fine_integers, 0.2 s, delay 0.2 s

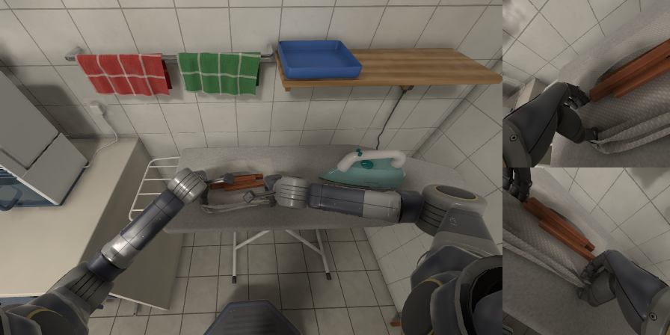R 466 -95 894, -1 0 -100, 100 9 -1, 24, tips 15 26 124, 21 60 125, 4 71 125, -13 60 122, -28 62 109. L 500 132 895, -1 0 -100, -98 -18 1, 57, tips 15 -12 125, 21 -83 126, 4 -85 126, -13 -83 122, -27 -85 109. Base. Camera 110 -5 1494, 64 -4 -77, -7 -100 0
46634,-9477,89407,-21132,-23193,55,2446,1509,2624,12419,2084,6018,12463,432,7123,12527,-1270,6000,12187,-2795,6200,10928,49990,13220,89501,24060,-20061,-148,5661,1498,-1216,12453,2144,-8293,12556,364,-8460,12563,-1286,-8252,12193,-2723,-8484,10885,0,0,0

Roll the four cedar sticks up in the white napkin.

46433,-9466,89154,-21085,-23142,143,5968,1511,1064,12456,2075,8543,12507,327,8776,12490,-1270,8200,12187,-2720,8440,10923,49761,13180,89146,23975,-19969,-312,5363,1508,-1201,12455,2070,-8175,12554,364,-7960,12563,-1282,-8272,12194,-2710,-8482,10886,-13,16,3
